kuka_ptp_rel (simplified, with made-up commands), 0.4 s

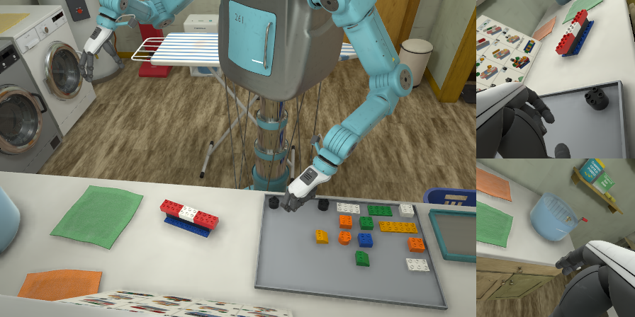R joints 30 45 -18 116 38 -89 30, 476 -308 282, 0 0 -100, 100 0 0, 96, tips 15 -12 123, 21 106 124, 4 106 125. L joints -25 29 14 109 41 -50 -15, 314 387 50, 1 0 -100, -99 16 -1, 21, tips 17 -22 106, 17 -72 107, 7 -44 74. Torso joints 508. Base. Camera 823 729 794, -48 -56 -68, -73 68 -5

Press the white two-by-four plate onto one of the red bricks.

R: PTP_REL {A1 -0.06, A2 0.00, A3 0.00, A4 -0.02, A5 -0.02, A6 0.06, A7 -0.01}
L: PTP_REL {A1 -16.16, A2 4.60, A3 9.04, A4 -1.72, A5 17.47, A6 9.98, A7 -12.45}
